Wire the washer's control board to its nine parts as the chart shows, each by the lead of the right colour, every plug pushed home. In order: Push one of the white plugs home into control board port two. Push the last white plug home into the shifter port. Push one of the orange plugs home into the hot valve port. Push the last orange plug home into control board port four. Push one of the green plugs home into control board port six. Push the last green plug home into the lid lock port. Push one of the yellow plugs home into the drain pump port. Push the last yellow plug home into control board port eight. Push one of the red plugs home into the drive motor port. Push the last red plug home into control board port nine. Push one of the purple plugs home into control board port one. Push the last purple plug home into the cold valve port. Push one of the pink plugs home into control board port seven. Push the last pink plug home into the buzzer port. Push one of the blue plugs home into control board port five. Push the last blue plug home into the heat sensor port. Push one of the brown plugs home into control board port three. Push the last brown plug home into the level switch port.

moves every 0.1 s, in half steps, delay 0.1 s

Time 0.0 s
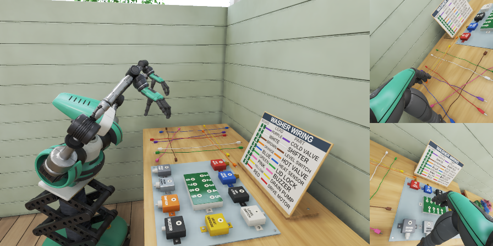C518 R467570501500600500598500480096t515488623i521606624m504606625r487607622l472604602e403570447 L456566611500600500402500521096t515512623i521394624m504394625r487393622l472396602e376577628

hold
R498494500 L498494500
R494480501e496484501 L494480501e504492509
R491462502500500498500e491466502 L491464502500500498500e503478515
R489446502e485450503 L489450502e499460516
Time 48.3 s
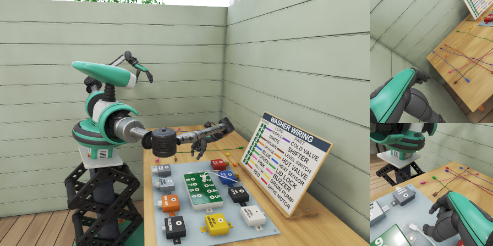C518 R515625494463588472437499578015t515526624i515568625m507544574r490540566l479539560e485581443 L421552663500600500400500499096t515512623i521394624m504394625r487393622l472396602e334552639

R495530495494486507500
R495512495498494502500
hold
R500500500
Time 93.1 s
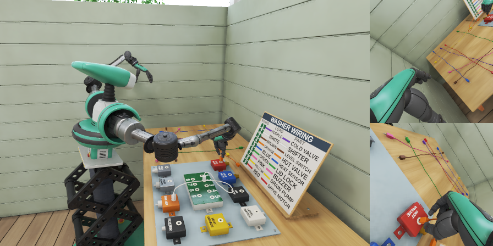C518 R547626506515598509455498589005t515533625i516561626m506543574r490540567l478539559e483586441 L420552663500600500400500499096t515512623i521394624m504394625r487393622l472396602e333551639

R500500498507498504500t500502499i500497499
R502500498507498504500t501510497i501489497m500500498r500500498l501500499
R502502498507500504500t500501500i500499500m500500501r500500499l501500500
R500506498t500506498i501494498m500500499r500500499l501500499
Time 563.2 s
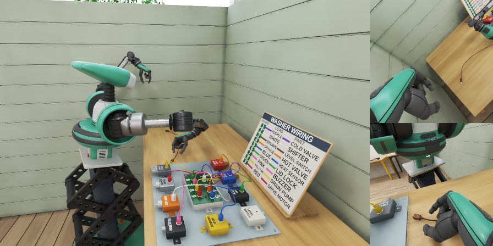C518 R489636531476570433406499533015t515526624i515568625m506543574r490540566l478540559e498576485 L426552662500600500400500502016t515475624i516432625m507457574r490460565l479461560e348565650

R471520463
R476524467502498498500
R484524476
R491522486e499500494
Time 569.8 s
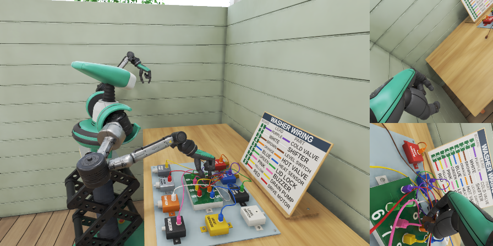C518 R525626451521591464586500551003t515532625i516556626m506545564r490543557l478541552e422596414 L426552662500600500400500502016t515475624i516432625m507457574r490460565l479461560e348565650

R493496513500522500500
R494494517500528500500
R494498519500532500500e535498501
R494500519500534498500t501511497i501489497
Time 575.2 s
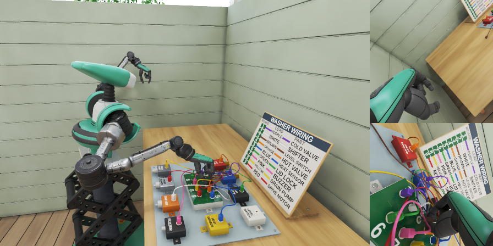C518 R526630452526590466591489540002t511534624i516556626m507545563r490543556l478542551e419599415 L426552662500600500400500502016t515475624i516432625m507457574r490460565l479461560e348565650

R494500511
R494500511
hold
hold
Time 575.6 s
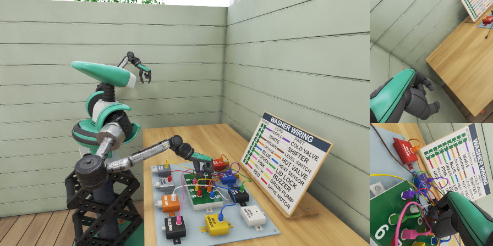C518 R525630453526590466591489540002t510534624i516556626m507545563r490543556l478542551e420599415 L426552662500600500400500502016t515475624i516432625m507457574r490460565l479461560e348565650

hold
R498502502502500498500
Rt506522493i504477491
R496500501503500496500i504477490
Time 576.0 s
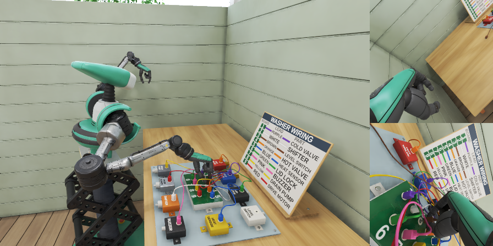C518 R525630453527590466591487540001t510534624i516556626m507545563r490543556l478542551e419599415 L426552662500600500400500502016t515475624i516432625m507457574r490460565l479461560e348565650

R496500501t507522492i504476490
R496502501t507522492
R496504501500500498500
R496506501
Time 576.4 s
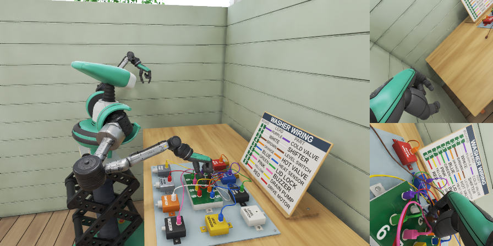C518 R525630453529590467591485539001t510535624i517557627m506545563r490543556l478542551e417599415 L426552662500600500400500502016t515475624i516432625m507457574r490460565l479461560e348565650

R496508501
R496510501
R496512501e497508504
R498514500
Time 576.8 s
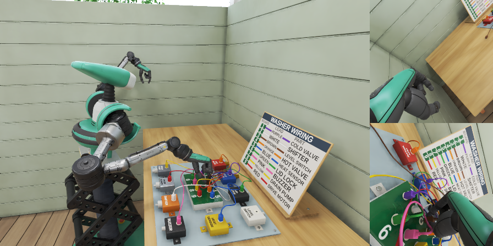C518 R525631454529590467591485540000t508536624i517557627m506545563r490543556l478542551e417600416 L426552662500600500400500502016t515475624i516432625m507457574r490460565l479461560e348565650

hold
R498510498
hold
hold
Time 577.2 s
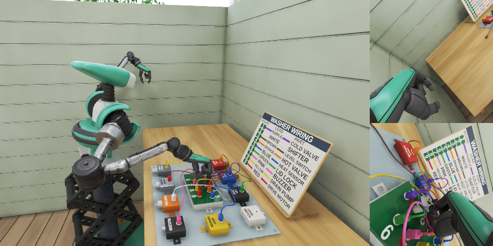C518 R525631454530590467591485540000t507536623i517557627m507545563r490543556l478542551e417600416 L426552662500600500400500502016t515475624i516432625m507457574r490460565l479461560e348565650

hold
hold
hold
hold
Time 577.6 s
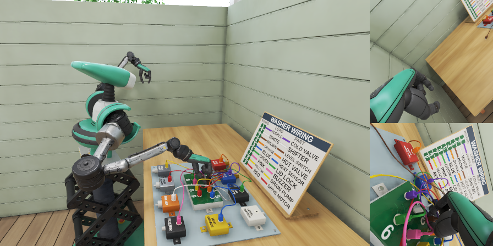C518 R525631454530590467591485540000t507536623i517557627m506545563r490543556l478542551e417600416 L426552662500600500400500502016t515475624i516432625m507457574r490460565l479461560e348565650

R500502498
R500498498500500500500t509517495i502478492
Rt509515496i502480493
R500500500t508513496i500483493
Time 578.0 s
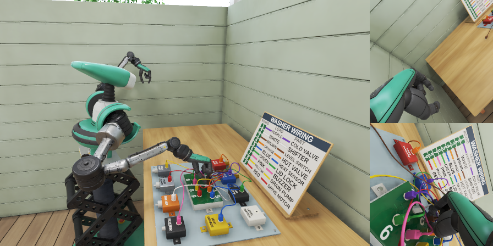C518 R525631454530590467590484540000t508537623i522555627m506545563r490543556l478542551e417600416 L426552662500600500400500502016t515475624i516432625m507457574r490460565l479461560e348565650

Rt508512497i497484494
Ri501484494
Rt508514497i502485495
Rt509513497
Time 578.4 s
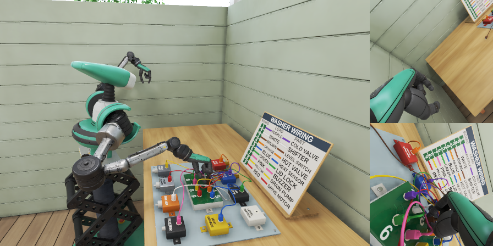C518 R525631454530590467591485540001t507535624i517556627m506545563r490543556l478542551e417600416 L426552662500600500400500502016t515475624i516432625m507457574r490460565l479461560e348565650

hold
Rt508513497i502485495
hold
Ri502486495
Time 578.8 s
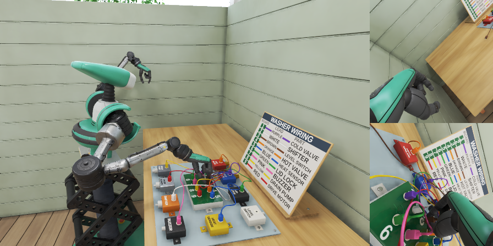C518 R525631454530590467591485540001t507534624i516556627m506545563r490543556l478542551e417600416 L426552662500600500400500502016t515475624i516432625m507457574r490460565l479461560e348565650

hold
Rt509518495i503481493l500500501
R498500500t509522493i504477491
hold
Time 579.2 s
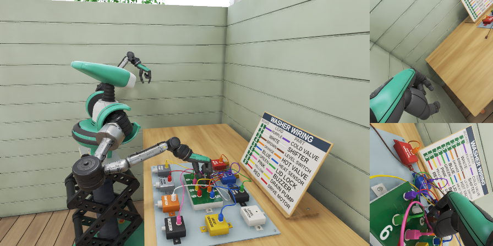C518 R525631454530590467591485540001t507534624i516556627m506545563r490543556l478542551e417600416 L426552662500600500400500502016t515475624i516432625m507457574r490460565l479461560e348565650

Ri504476490
R500502500l500500499
R498504498
R498506498
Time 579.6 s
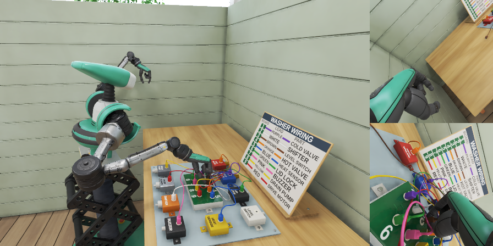C518 R525631454530590467590485540000t507535624i518555627m506545563r490543556l478542551e417600416 L426552662500600500400500502016t515475624i516432625m507457574r490460565l479461560e348565650

R496508499
hold
R498508498
R498508498
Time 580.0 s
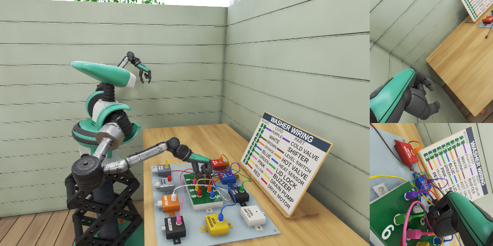C518 R524631454530589467590484540000t507535624i518555627m506545563r490543556l478542551e416600416 L426552662500600500400500502016t515475624i516432625m507457574r490460565l479461560e348565650

R498508498
hold
hold
R500502498t509519494i502479492
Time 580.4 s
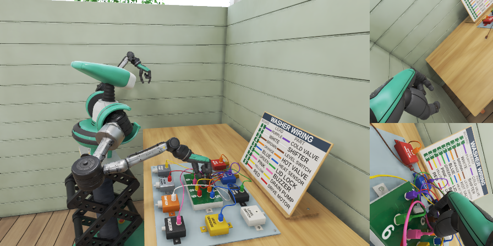C518 R524631454530589467590484540000t507535624i518555627m506545563r490543556l478542551e416600416 L426552662500600500400500502016t515475624i516432625m507457574r490460565l479461560e348565650

R500498500500500500500t509517495i501481493
Rt509516496i502482494
R500498498t509516496i503483494
Rt509516496i503485495
